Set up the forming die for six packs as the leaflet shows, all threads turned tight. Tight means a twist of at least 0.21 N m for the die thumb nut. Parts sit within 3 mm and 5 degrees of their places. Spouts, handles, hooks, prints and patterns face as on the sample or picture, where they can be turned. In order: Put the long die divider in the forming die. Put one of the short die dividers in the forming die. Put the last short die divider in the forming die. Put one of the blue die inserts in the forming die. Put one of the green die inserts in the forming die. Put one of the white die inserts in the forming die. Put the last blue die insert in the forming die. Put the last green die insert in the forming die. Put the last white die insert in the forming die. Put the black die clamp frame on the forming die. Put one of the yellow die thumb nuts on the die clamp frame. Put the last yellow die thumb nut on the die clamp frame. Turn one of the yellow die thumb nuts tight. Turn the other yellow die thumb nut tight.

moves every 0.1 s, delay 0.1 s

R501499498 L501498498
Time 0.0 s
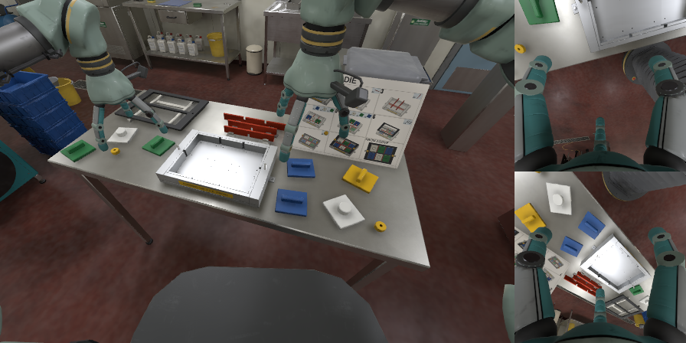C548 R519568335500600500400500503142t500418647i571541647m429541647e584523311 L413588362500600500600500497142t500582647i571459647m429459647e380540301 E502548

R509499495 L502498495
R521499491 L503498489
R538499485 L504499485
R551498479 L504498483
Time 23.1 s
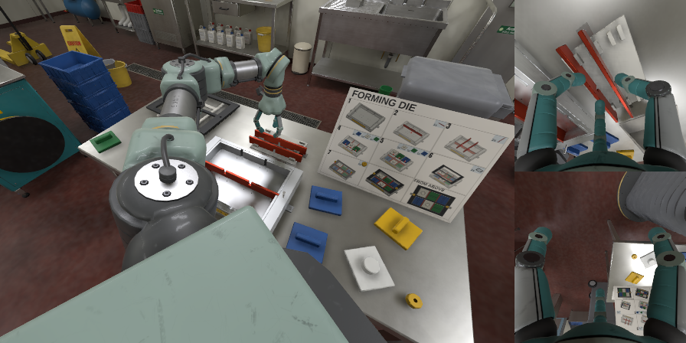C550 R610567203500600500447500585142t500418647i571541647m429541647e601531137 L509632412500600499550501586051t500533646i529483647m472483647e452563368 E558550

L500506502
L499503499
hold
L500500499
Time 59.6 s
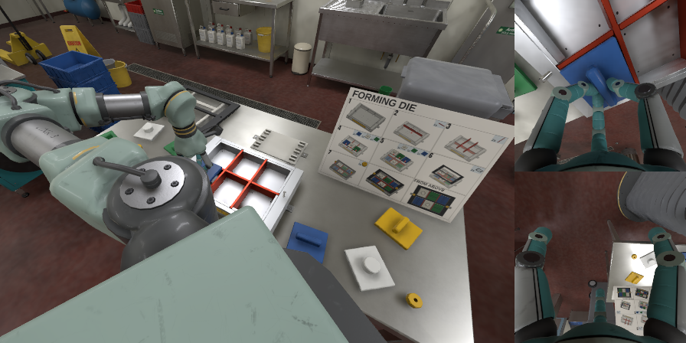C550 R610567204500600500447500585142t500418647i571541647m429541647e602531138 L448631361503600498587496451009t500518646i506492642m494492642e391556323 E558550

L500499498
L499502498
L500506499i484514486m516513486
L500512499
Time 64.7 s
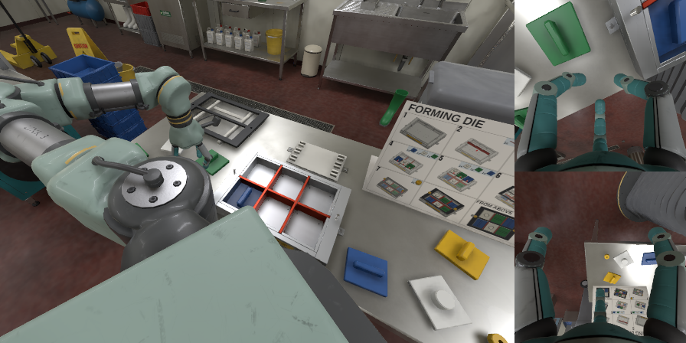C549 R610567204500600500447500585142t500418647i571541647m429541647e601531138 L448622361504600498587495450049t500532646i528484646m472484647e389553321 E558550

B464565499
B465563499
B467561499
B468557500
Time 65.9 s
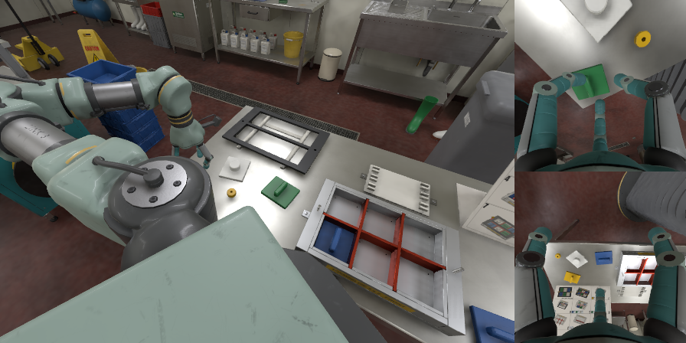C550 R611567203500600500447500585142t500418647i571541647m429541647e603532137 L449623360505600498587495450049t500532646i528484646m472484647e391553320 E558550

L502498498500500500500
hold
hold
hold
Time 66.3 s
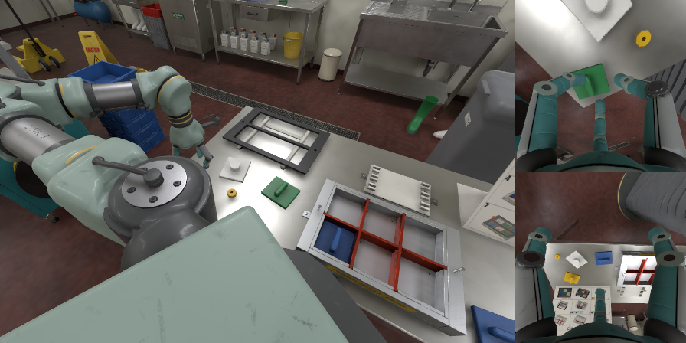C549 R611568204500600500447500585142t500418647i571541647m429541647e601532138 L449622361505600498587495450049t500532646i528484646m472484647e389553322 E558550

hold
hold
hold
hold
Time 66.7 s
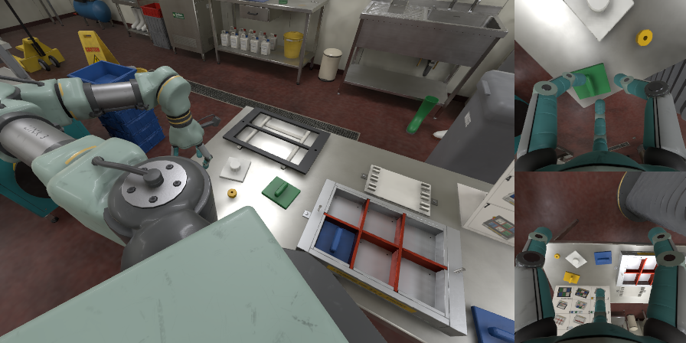C550 R610567204500600500447500585142t500418647i571541647m429541647e602531138 L449623361505600498587495450049t500532646i528484646m472484647e390553321 E558550

L491504499501505501500t500502500i501499500m498499499
L480511500501510502500
L466518500502515503500
L461522501502518503500m499500500
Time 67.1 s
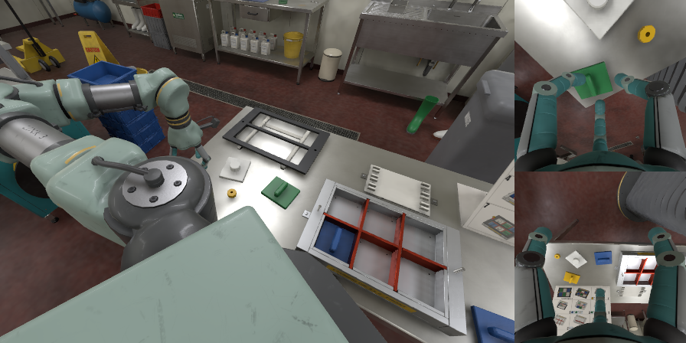C550 R610567204500600500447500585142t500418647i571541647m429541647e602531138 L446624361504600498584496446051t500533646i529483646m471483646e388552320 E558550

L467524500502516503500e494500487
L478523500501511502500
L490517500
L496511500
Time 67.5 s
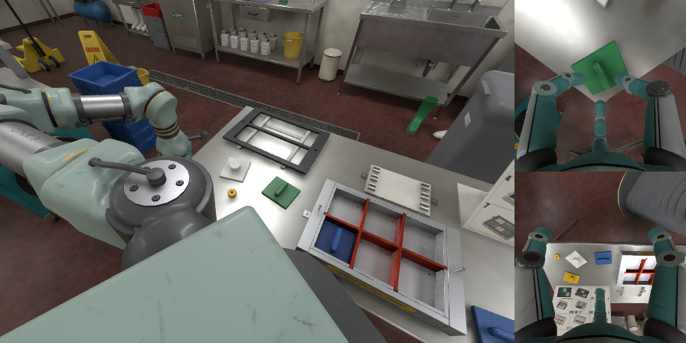C549 R610567204500600500447500585142t500418647i571541647m429541647e602531138 L435632361500600500573500431052t500534646i529483647m470483646e387552315 E558550

L500506500
hold
L499501499
hold
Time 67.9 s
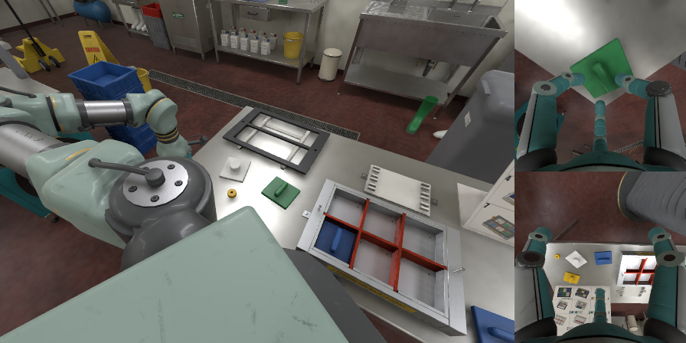C550 R610567204500600500447500585142t500418647i571541647m429541647e602531138 L434636361500600500572500430052t500534646i529483647m470483646e387553315 E558550

L499499499
hold
hold
L499508497
L499516496500501500500
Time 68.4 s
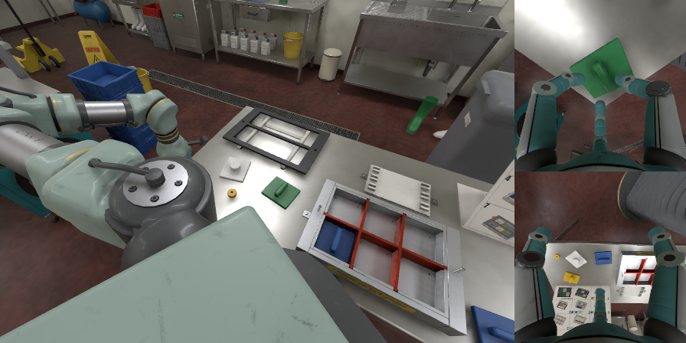C549 R610567204500600500447500585142t500418647i571541647m429541647e602531138 L434636362500600500572500431052t500534646i529483647m470483646e387553315 E558550

L499522496e501512503
L499521498
L499514499
R499498499
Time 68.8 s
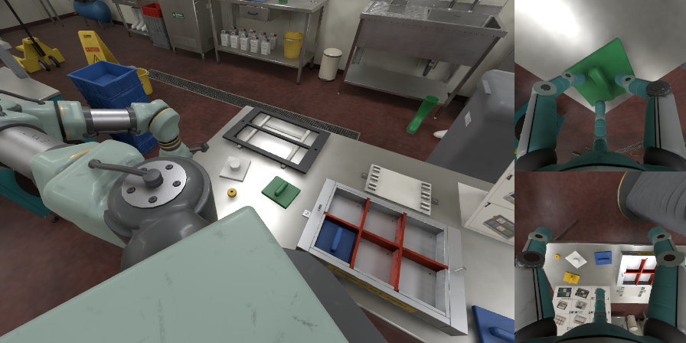C549 R610567204500600500447500585142t500418647i571541647m429541647e602531138 L434643361500600500571500430052t500534646i529483647m470483646e387555316 E558550

hold
L500499499
hold
Lt500496500i497502500m503502500
Lt500488500i490506500m510506500
Li490506500
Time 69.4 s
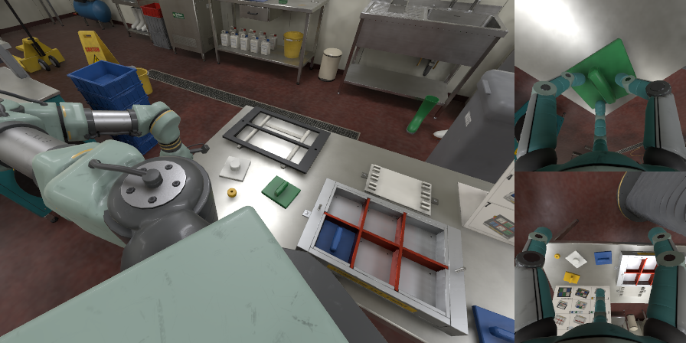C549 R610566204500600500447500585142t500418647i571541647m429541647e602531138 L434643361500600500571500430051t500533646i529483647m471483646e387556317 E558550

Lt500488500i490506500m510506500
Lt500489500i489506500m510506500
Lt500495500i496503500m509505500
Lt500502500i495503500m500500499
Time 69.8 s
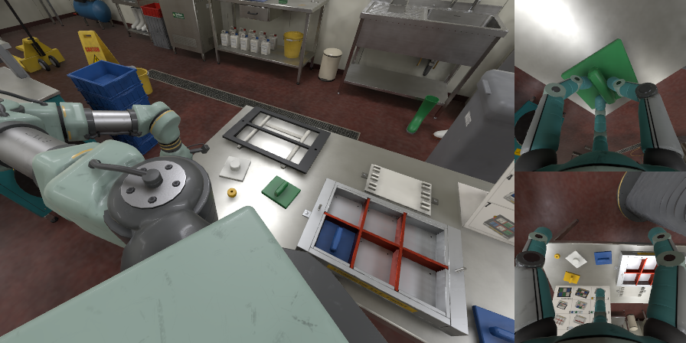C549 R610566204500600500447500585142t500418647i571541647m429541647e602531138 L434643361500600500571500430025t500519647i517489647m482490647e387556317 E558550

Lt500494497i494505496m505504497
Lt500484493i484511490m514510491
Lt500476488i477515484m523515485
L499498499t500474486i477517483m524516483
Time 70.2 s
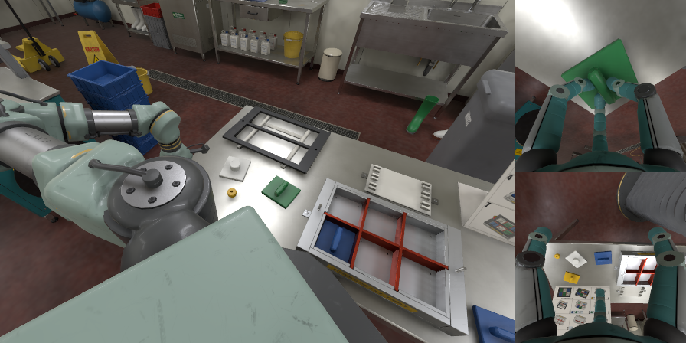C550 R610566204500600500447500585142t500418647i571541647m429541647e602531138 L434644361500600500571500430017t500518647i512491646m487491645e387556317 E558550

L499492499t500474485i483517486m517517486
L499485499t500476486i487517488m513516488
L500474499t500477487i489517489m511517489
L500465499i490517490m510517490e497485493
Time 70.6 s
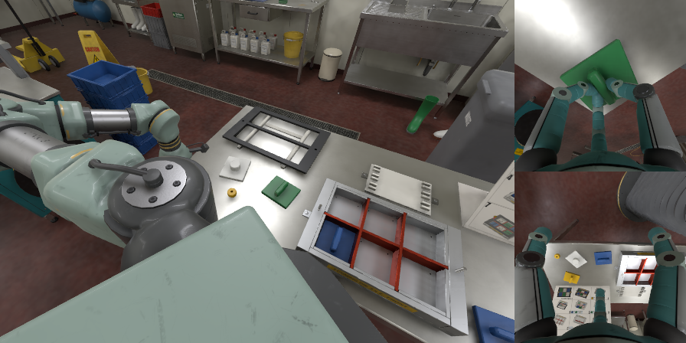C550 R610566204500600500447500585142t500418647i571541647m429541647e602531138 L434642361500600500571500430010t500517647i506491643m493491643e387555316 E558550

L500456498e496483490
L500452498i492518491m509517491e498481492
L500455498m508517491e498480492
L499461499i493518491m507517491e499483494
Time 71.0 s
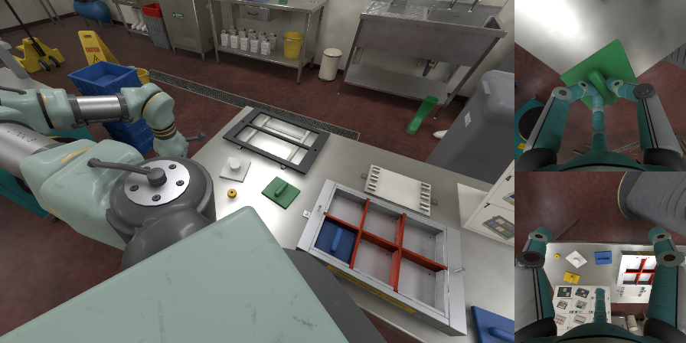C550 R610567204500600500447500585142t500418647i571541647m429541647e602531138 L434630361500600500571500430010t500518647i506492643m493492643e386550313 E558550

L500474499i493518492m507517492
L500486499i494518492m506517492
hold
Li496518493m505517493
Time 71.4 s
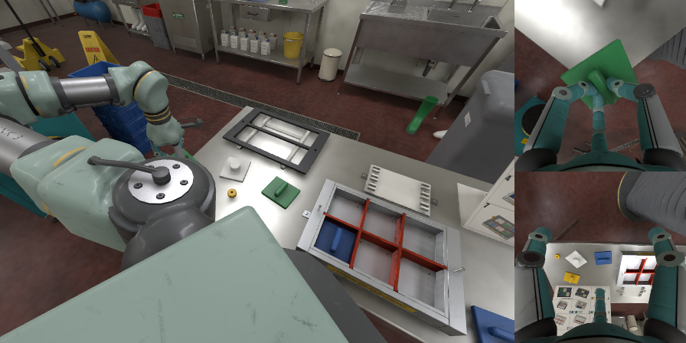C549 R610567204500600500447500585142t500418647i571541647m429541647e602531138 L434619361500600500571500430010t500518647i506492643m493492643e386546312 E558550

hold
Li497518493m503517493
hold
L508498498501501500500i498518494m502517494
L522499496501504500500
L541499494500509500500
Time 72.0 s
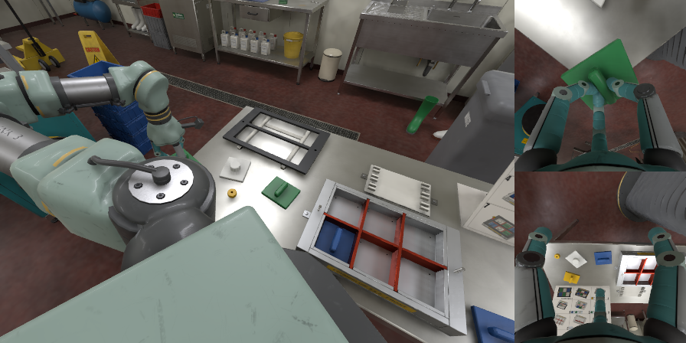C549 R610567204500600500447500585142t500418647i571541647m429541647e602531138 L435619360500600500571500430010t500519647i506493644m493493643e386545312 E558550

L556500491500512500500e520507542
L565500489500514500500e526509550
L568500487500514500500e533512555
L568500486500514500500e541512558
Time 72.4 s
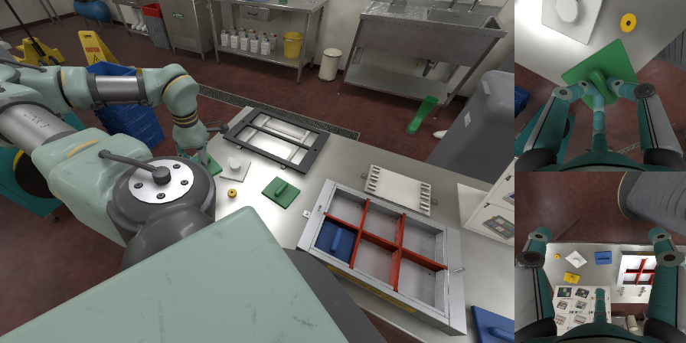C550 R610567204500600500447500585142t500418647i571541647m429541647e602531138 L454620358500600500560501420010t500519647i506493644m493493643e392547324 E558550

L568499485500514500500e547513559
L568500484500514499500
L568499483500515499500
L568500482500515499500
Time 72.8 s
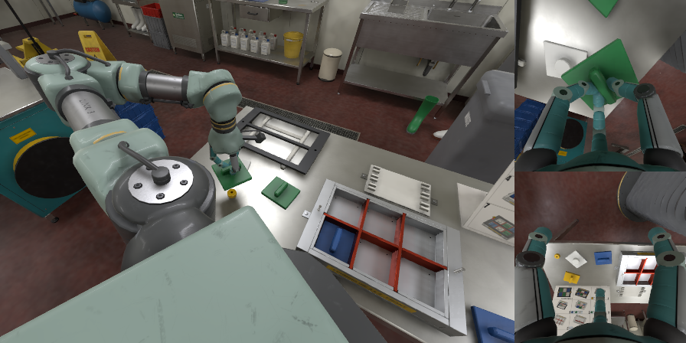C550 R610567204500600500447500585142t500418647i571541647m429541647e602531138 L478620353499600500546501411010t500519647i506493644m493493643e406552344 E558550

L567500481500515500500
L567500479500515500500
L566500478500515500500
L566500476500515499500t500475485i499517494
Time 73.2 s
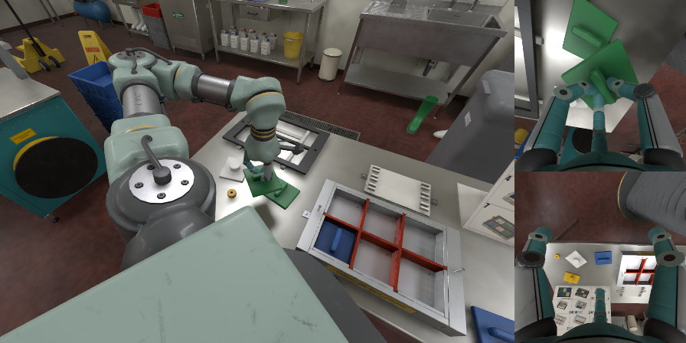C550 R610567203500600500447500585142t500418647i571541647m429541647e602531138 L501621346499600500529501404010t500519647i506493644m493493643e430557361 E558550

L565499475500514499500
L564499472500515499500e583506514
L563499471500515500500e585504507
L562500468500515500500t500473484i498518493
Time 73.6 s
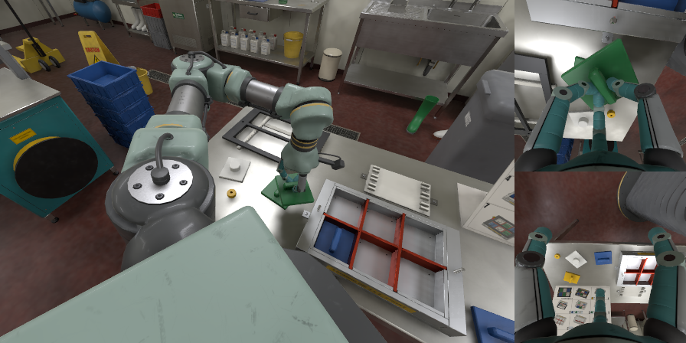C550 R610567203500600500447500585142t500418647i571541647m429541647e601531137 L524622338499600500511500401010t500519647i507493644m493493643e458561369 E558550

L561500466500515500500i497518493m503518493
L559500463500515499500
L557500461500515499500
L555500458500515499500
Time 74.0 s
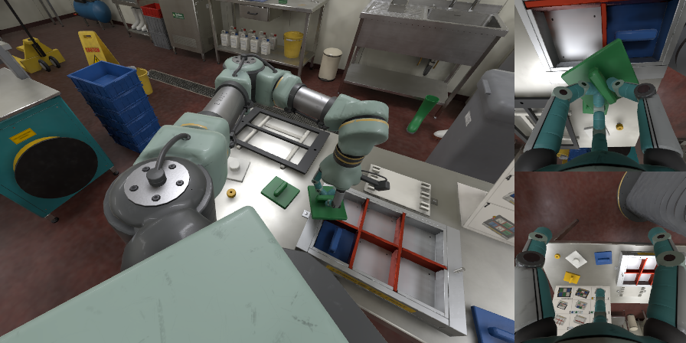C550 R610567203500600500447500585142t500418647i571541647m429541647e601531137 L545622326499600501493501400010t500519647i506493644m493493643e487562369 E558550

L552500455500514500500
L550500452500514500500
L549500451500514500500
L548500450500514499500e560504461
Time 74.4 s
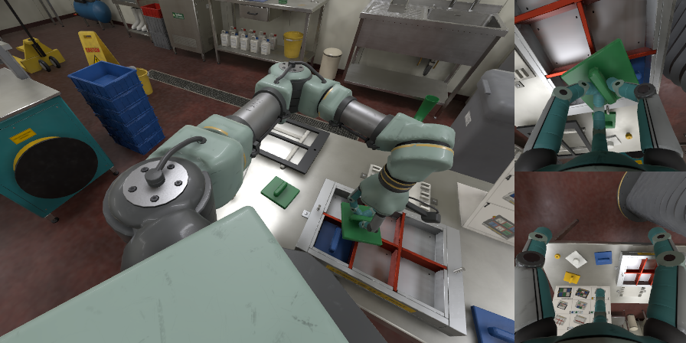C550 R610567203500600500447500585142t500418647i571541647m429541647e601531138 L564622311499600501476501403010t500519647i506493644m493493643e511562360 E558550

L548501450500514499500
L547503451499514499500
L547507452499514500500
L541512458500512500500
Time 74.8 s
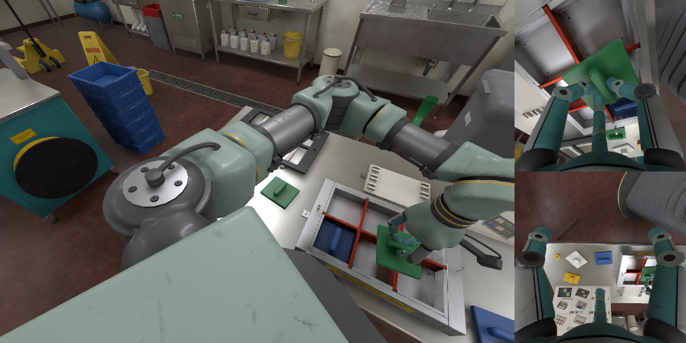C549 R609567203500600500447500585142t500418647i571541647m429541647e600531138 L581624294499600501460500408010t500519647i506493644m493493643e532563346 E558550

L532517467500510499500
L519518480500506499500
L508514491
L501508498
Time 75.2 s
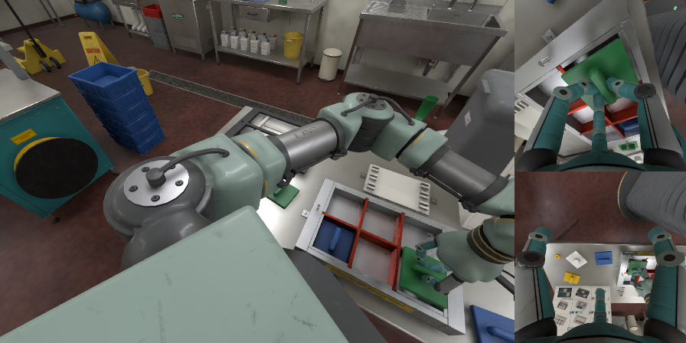C549 R609567204500600500447500585142t500418647i571541647m429541647e600531138 L592630283499600501450500413010t500519647i506493644m493493643e543565333 E558550

hold
L498501500
hold
hold
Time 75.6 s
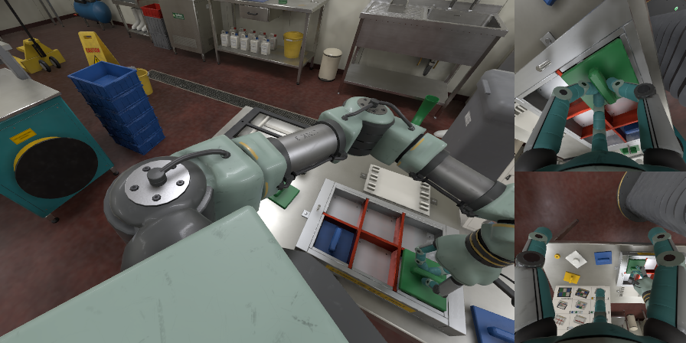C549 R609567203500600500447500585142t500418647i571541647m429541647e601531138 L593632282499600501450500413010t500519647i506493644m493493643e544566332 E558550

hold
L498498501
hold
hold
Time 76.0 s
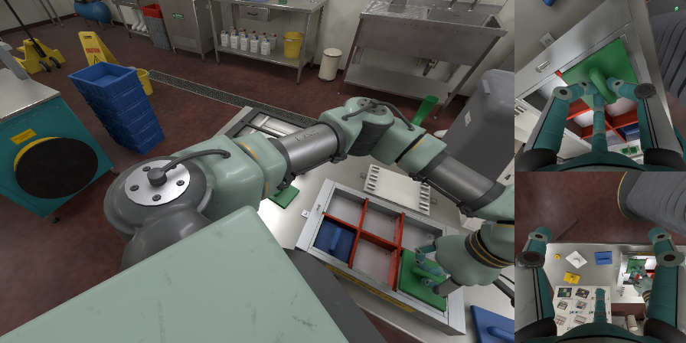C549 R609567203500600500447500585142t500418647i571541647m429541647e600531138 L593632283499600501450500413010t500519647i506493644m493493643e544566332 E558550

hold
L497498501
L497498502
hold
hold
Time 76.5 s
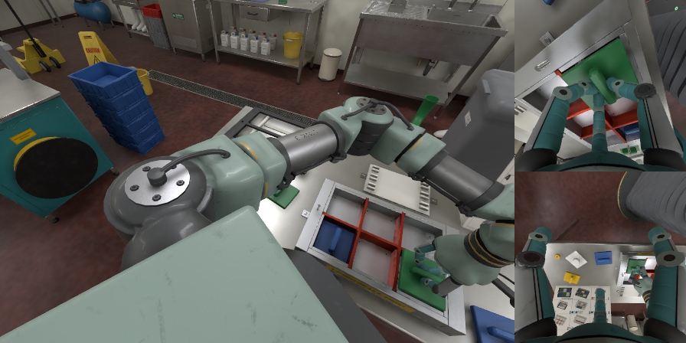C549 R609567203500600500447500585142t500418647i571541647m429541647e600531138 L592632283499600501450500413010t500519647i506493644m493493643e543566332 E558550

hold
L499497500498500500500
L499496501497501501500
L499499501
L498504501
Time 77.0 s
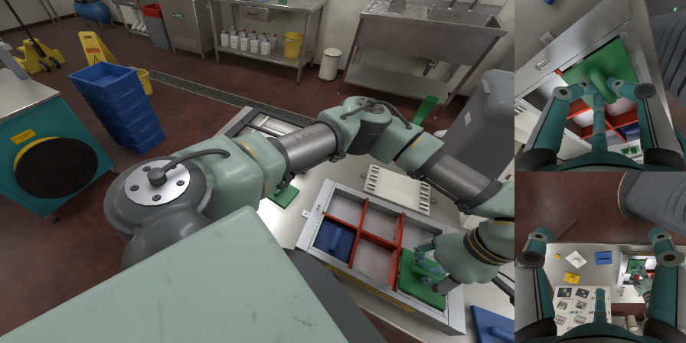C549 R609567203500600500447500585142t500418647i571541647m429541647e600531138 L592632283499600499450499414010t500519647i506493644m493493643e543567333 E558550

L498511500e500513497
L499516500
L498519500
L497520501
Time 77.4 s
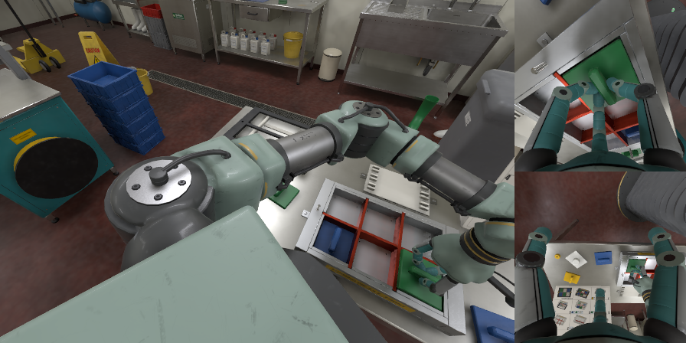C549 R609567203500600500447500585142t500418647i571541647m429541647e600531138 L593634283498600498449498414010t500519647i507493644m493493643e543569333 E558550

L496516501
L497510501
L498504501t500472483i497519492
hold
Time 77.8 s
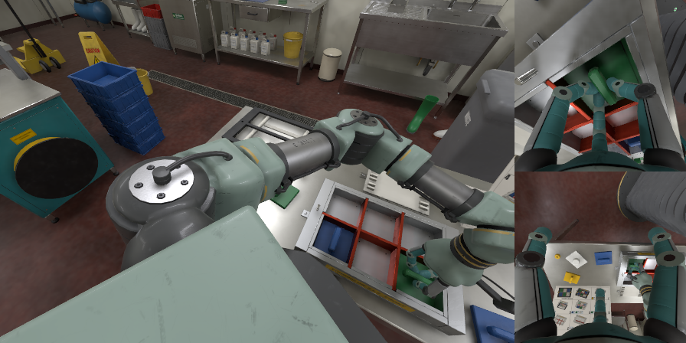C549 R609567204500600500447500585142t500418647i571541647m429541647e600531138 L592640283498600498449497414010t500519647i507493644m492493644e542573332 E558550

hold
Lm504519493
Lt500471482i496520493m505519492
E498500
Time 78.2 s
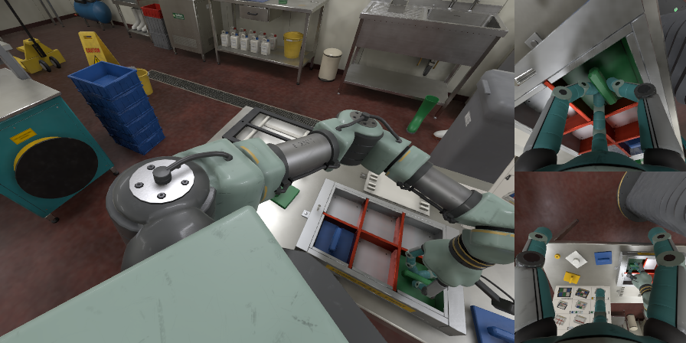C549 R609567203500600500447500585142t500418647i571541647m429541647e601531138 L593641283499600498449498414010t500519647i507493643m492493644e542574332 E558550

E485500
E459500
E425500
E392500
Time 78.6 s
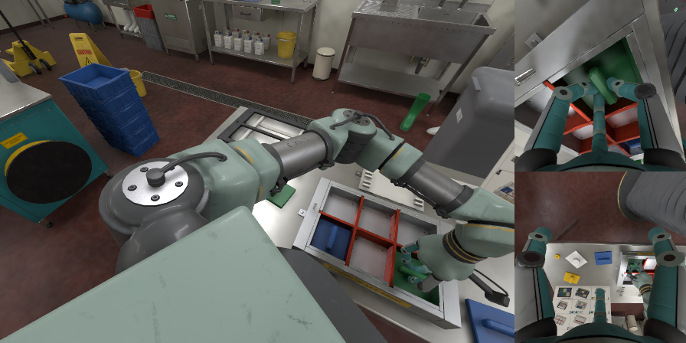C549 R611567209500600500442500582142t500418647i571541647m429541647e605531143 L590641288499600498454498411010t500519647i506493644m492493644e537574334 E555550

E366500
E350500
E346500
E354500
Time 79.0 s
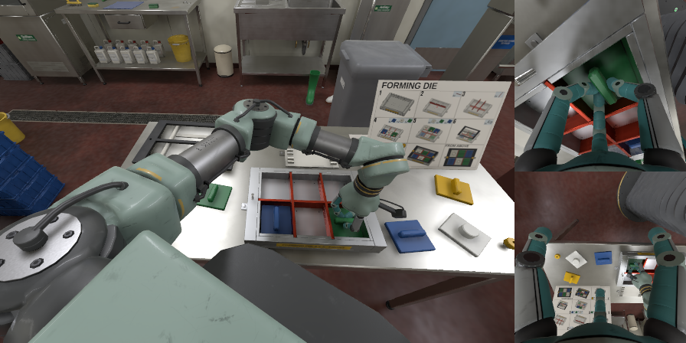C550 R607567266500600500410500545142t500418647i571541647m429541647e634531206 L552641326500600498501498400010t500519647i506493644m492493644e483574341 E527550

E374500
E404500
E440500
hold
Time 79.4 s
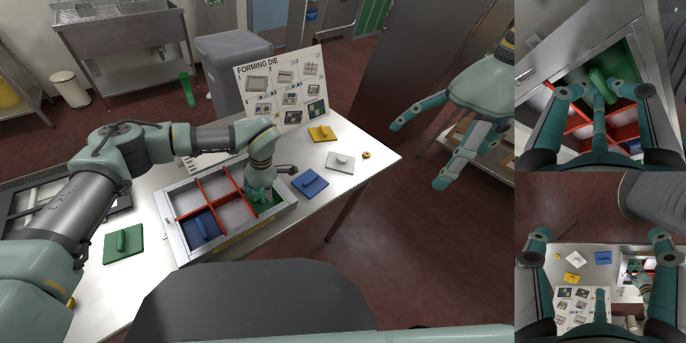C550 R571567320500600500400500490142t500418647i571541647m429541647e626531283 L493641341501600498554498416010t500519647i506493644m492493644e426573318 E494550

hold
hold
hold
hold
